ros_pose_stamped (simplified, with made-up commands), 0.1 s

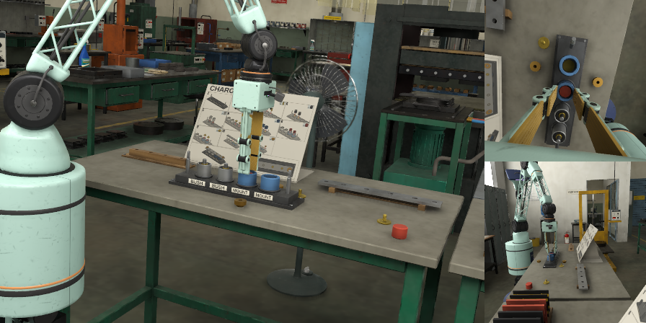R 423 -425 95, 0 0 -100, -100 -1 0, 45. Base. Camera -1044 -1097 481, 88 42 -23, 44 -89 8
pose: {position: {x: 0.4229, y: -0.4254, z: 0.0947}, orientation: {x: -0.710, y: 0.704, z: 0.002, w: 0.001}}
gripper: {position: 0.0447}
base: {forward: 0.0000, left: 0.0000, turn_left: 0.000}

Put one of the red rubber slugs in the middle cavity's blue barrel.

pose: {position: {x: 0.4230, y: -0.4254, z: 0.0948}, orientation: {x: -0.710, y: 0.704, z: 0.002, w: 0.001}}
gripper: {position: 0.0468}
base: {forward: 0.0000, left: -0.0001, turn_left: 0.000}
